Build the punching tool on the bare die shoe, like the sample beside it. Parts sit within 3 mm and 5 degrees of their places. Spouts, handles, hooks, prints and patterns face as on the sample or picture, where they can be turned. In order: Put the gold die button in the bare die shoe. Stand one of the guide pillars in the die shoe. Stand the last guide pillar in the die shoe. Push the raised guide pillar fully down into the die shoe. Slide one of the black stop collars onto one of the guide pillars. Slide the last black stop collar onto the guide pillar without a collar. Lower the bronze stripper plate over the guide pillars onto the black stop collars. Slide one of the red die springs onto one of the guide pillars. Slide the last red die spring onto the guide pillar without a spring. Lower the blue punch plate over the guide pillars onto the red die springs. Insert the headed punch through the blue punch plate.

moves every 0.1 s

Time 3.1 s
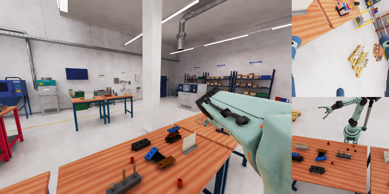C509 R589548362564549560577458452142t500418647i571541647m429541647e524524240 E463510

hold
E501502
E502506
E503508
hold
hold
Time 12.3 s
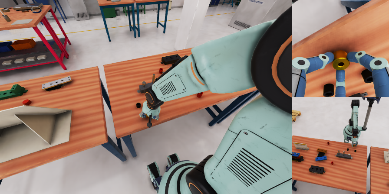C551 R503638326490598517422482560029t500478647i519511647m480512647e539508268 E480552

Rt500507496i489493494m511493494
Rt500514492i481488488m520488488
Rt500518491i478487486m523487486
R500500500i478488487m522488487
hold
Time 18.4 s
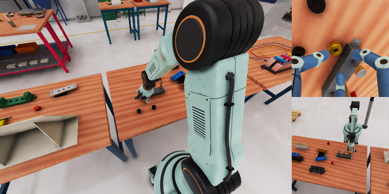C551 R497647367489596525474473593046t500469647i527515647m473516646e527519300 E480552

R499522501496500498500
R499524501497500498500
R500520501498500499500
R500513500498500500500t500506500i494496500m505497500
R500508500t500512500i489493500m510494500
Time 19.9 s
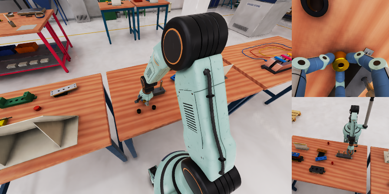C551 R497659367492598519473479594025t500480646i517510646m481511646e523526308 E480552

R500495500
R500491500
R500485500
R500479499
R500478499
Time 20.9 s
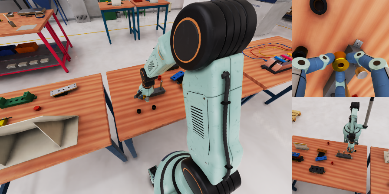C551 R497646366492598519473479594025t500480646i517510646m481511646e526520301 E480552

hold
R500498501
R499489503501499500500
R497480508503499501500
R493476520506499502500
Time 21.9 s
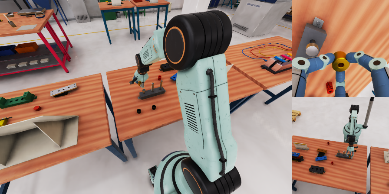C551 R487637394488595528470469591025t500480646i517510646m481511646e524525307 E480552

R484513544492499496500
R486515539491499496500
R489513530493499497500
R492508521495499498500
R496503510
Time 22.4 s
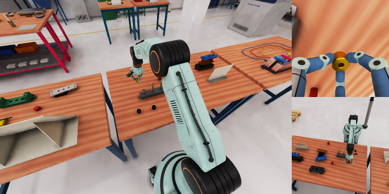C551 R481644409494599514467484593025t500480646i517510646m481511646e517546326 E480552

hold
hold
hold
B501498500
B502495500
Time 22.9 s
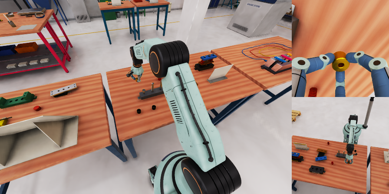C551 R482643410494599515467484593025t500480646i517510646m481511646e517547326 E480552

B503492500
B504488500
B506485500
B507481500
B508478499
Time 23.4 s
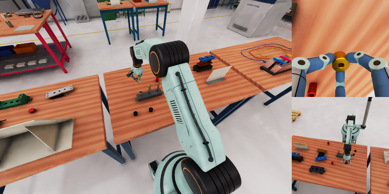C551 R482643410494599515467484593025t500480646i517510646m481511646e516547325 E480552

B509476499
B510473500
B511471500
B512469500
R501500501 B513467499
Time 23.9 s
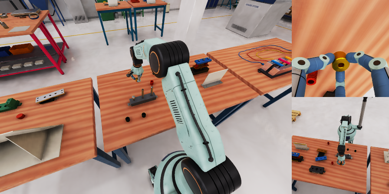C551 R481643410494599515467484593025t500480646i517510646m481511646e517547326 E480552

B513466499
B514463500
B515462500
B514463499
B514463499
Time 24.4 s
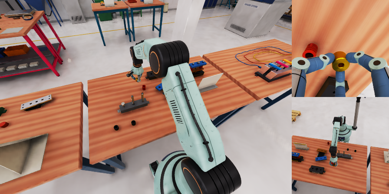C551 R481644410493599515467484593025t500480646i517510646m481511646e516547326 E480552

B515461500
B515461500
B514462499
B514463499
B513465500
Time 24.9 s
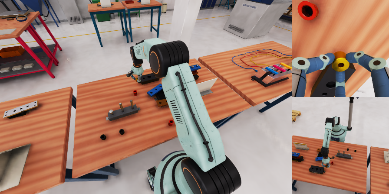C551 R481644410494599515467484593025t500480646i517510646m481511646e515547325 E480552

B513467500
B512468499
B512469499
B511472500
B510475500
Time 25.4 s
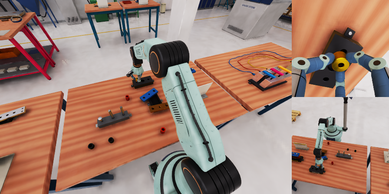C551 R481644410493599515467484593025t500480646i517510646m481511646e515547325 E480552

Ri478487487 B508478500
B507480500
B506483500
B506486500
B504490500
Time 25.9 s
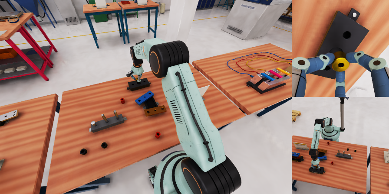C551 R481644410493599515467484593025t500480646i517510646m481511646e516547326 E480552

B503493500
hold
hold
hold
R501507499
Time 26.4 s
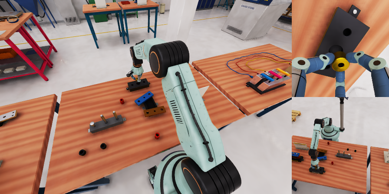C551 R481644410494599515467484593025t500480646i517510646m481511646e517547326 E480552

R503514499499500500500
R503515500
R501511500
R500510499
R500509499t500514494i483490491m519490490
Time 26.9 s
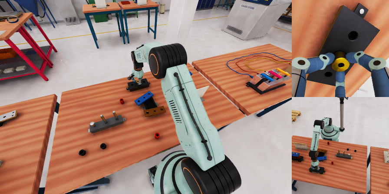C551 R482651409494599514467485593025t500480646i517510646m481511646e517550328 E480552

Rt500505498i494496497m507496497
Rt500499500i501500500m499500500
R500501500499500500500t500497500i502501500m497501500
Rt500496500i503502500m497502500
R500497501498500499500
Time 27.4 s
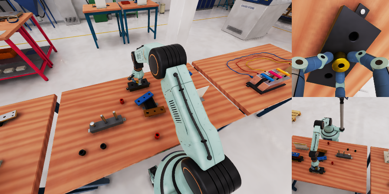C551 R482651409494599513467486593033t500476646i521511647m478513646e517551328 E480552

R499493501495500498500i503502500
R499490501493500497500t500498500
R499489501493500496500
R499491501494500497500
R500494500495500498500t500505500i495497500m504498500
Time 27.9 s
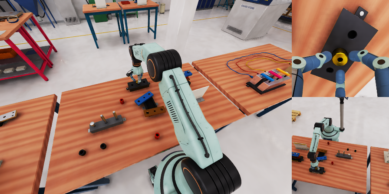C551 R482647409499600502467497594037t500474646i523513647m477513646e515557331 E480552

R500497501t500511500i490494500m510494500
R500501501t500511500i490495500
Rt500502499i495498498m504498498
R500501500t500508496i488493493m511494494
Rt500502500i497498499m502499499
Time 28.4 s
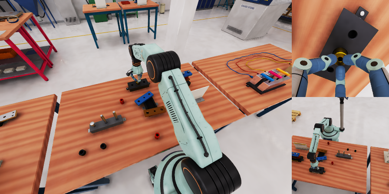C551 R482647410500600500467500594009t500486644i509505643m489506643e515559332 E480552

Rt500507498i492495497m508495497
Rt500500503i502501504m498501504
Rt500501502i501500503m499501503
Rt500501502i501500503m499501503
Rt500504501i497498501m503498501
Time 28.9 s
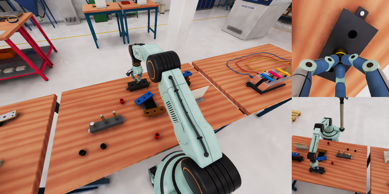C551 R482647410500600500467500594006t500489647i509505647m489506647e515559332 E480552

Rt500505500i495498500m504498500
Rt500505500i495498500m505497500
R500501500t500505500m505497500
R500505500t500504498i495497497m504497498
R500510500t500506497i493495496m506496496
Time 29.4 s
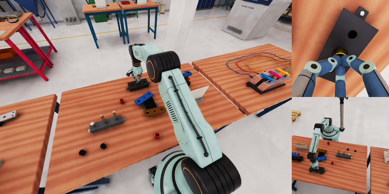C551 R482647410500600501467499594000t500493648i506504648m493504648e515559333 E480552

R500514500t500508496i490494495m509495495
R500516500t500516491i481489487m518489488
R500519500t500522487i474484480m525485481
R500521500499500499500t500520488i475485481m524486482
R500520500t500519489i477486482m522487483
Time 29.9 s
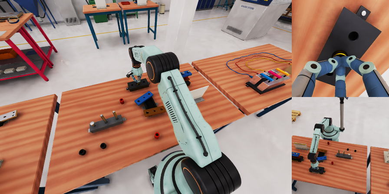C551 R482650411500600501467499594000t500495646i505504647m494504647e514560334 E480552

Ri476485482m523486483
Rt500520488i475485481m524486481
hold
R500517500
R500507500
R500495498499500500500
R496479489503500501500
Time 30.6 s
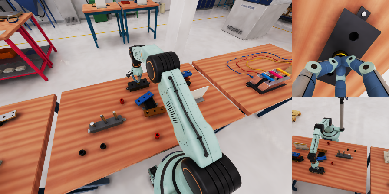C551 R482648408500600501467499594000t500495647i505504647m494504647e515559332 E480552

R492465477507500503500
R488470463510500505500t500511492i484489487m516490488
R485482454512500507500t500495498i501499496m499500497
R484487451513500508500t500483500i514507499m487507500
R484489451512499508500t500484500i515508500m486508500
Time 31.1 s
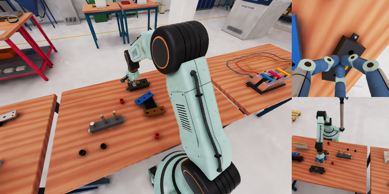C551 R474635388488597523468474591011t500485646i511506645m489506645e517530311 E480552

R484489450511499509500t500488501m488507502
R484489451508500509500
R484489452505499507500
R483489452502499505500m499501500
R482489452499499504500
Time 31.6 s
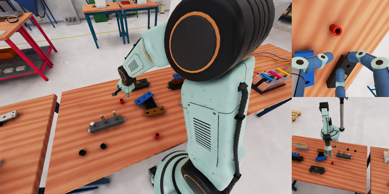C551 R465629364476591534472459587030t500477646i520511646m480511647e522516289 E480552

R482489453497499503500
R483489453495499502500
R483490453494499501500
R483494455494499500500
R484497459493498498500
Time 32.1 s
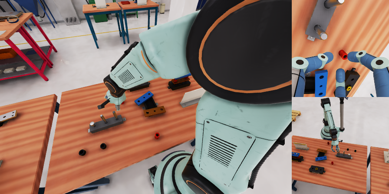C551 R454623336473592526471466590031t500477646i520511646m480512647e525510277 E480552

R487499468493499498500
R491499478495500498500
R496500489497499499500
hold
hold
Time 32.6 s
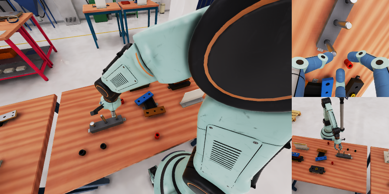C551 R451623327474594521470472591031t500477646i520511646m480512647e525510275 E480552

hold
R499503500498500497500
R499506500495500494500
R499509500492500491500
R499512500491500489500
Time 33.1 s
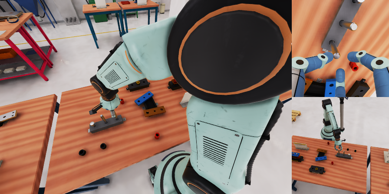C551 R451625327482597514468481593031t500477646i520511646m480512647e520512278 E480552

R499516500491500489500
R499521500492500489500
R499520501494500492500
R499516501496500494500t500505500i496498500m504497500
R500510500
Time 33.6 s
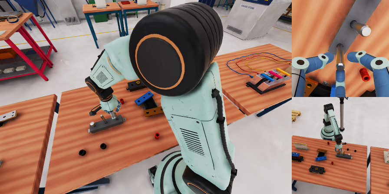C551 R451635327500600500466500594027t500479647i519511646m481511647e509519286 E480552

Rt500505500i496498500m504497500
Rt500505500i496498500m505498500
Rt500505500i496498500m505498500
Rt500505500i496498500m505498500
R500501500t500505500i496498500m505497500
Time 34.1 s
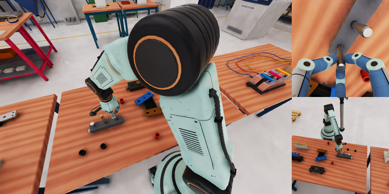C551 R451636327500600501466500594014t500486647i514508647m487508647e509519287 E480552

Rt500501500i498499500m501499500
Rt500511494i486492492m515491491
Rt500521486i473484479m528484478
Rt500529479i465479468m536479466
R500499500i466480469m535480468
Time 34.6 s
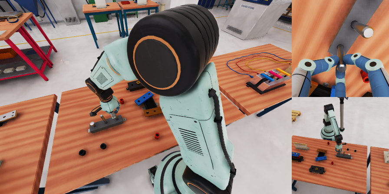C551 R451636326500600501466500594009t500489645i512507646m489506646e509520287 E480552

Rt500527481
Rt500526482
R500499500
R500497500
R500494500
R500488500
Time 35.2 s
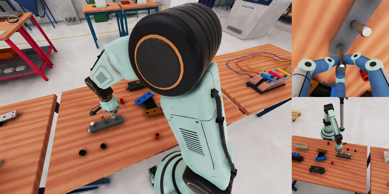C551 R451634327500600501466499594009t500490645i512507646m489506646e509519286 E480552

R500481500
R500473500499500500500
R501470499
R500474500
R500482500
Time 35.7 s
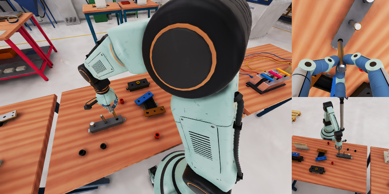C551 R451621327500600500466500594009t500490645i512507646m489506646e514516283 E480552

R500491500
hold
Ri466480469m535482468
hold
R501499501501500500500
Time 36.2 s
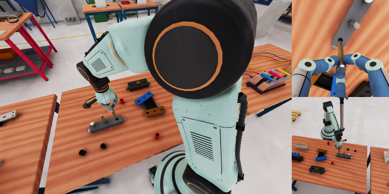C551 R451619327500600500466500594009t500490645i512507646m489507646e515515282 E480552

R505499509503500502500
R510500519505500505500
R517500531508500508500
R521500538510500509500
R523500542512500509500
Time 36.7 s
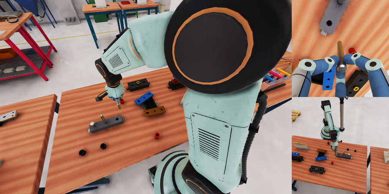C551 R459620342488598513467483593009t500490645i512507646m489507646e521513282 E480552

R523500543513501509500
R523500544513501507500
R523499545512501505500
R522500543509500502500
R523500545507500500500
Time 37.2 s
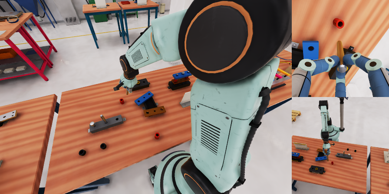C551 R471620367479592532470463588009t500490645i512507646m489507646e526513286 E480552

R523500546504501498500
R522499545500501496500
R522499546496501495500
R521500546493500494500i465481469
R521500546490500493500
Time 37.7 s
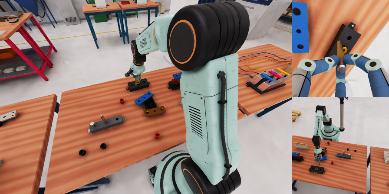C551 R484620392487596525468472590009t500490645i512507646m489507646e525521301 E480552

R521500547487500492500
R519500544487500494500
R518501541488500495500
R514500531492500496500
R510499521495500497500
